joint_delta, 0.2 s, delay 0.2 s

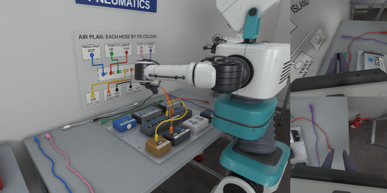R joints 108 79 -94 103 -84 102 -141, 401 -439 171, 0 0 -100, -25 -97 0, 36. L joints 85 11 -99 58 -62 39 -38, 636 -94 78, 25 -68 -69, -94 -34 0, 12. Torso joints 372. Base. Camera -167 799 462, 67 -66 -33, -70 -71 1

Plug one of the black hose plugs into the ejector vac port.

R500500500500500499500500 L670504447623480649680488
